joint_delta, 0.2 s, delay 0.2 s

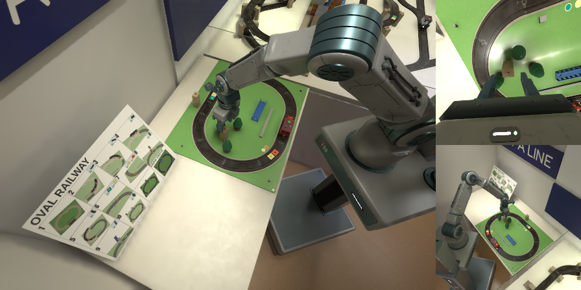R joints 8 48 -36 107 44 39 -18, 470 -285 918, 1 -1 -100, -79 -62 0, 52. Torso joints 613. Base. Camera 652 192 1617, -16 -48 -86, -96 28 2

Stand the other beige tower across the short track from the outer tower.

R509520513493507493498500 B500500500
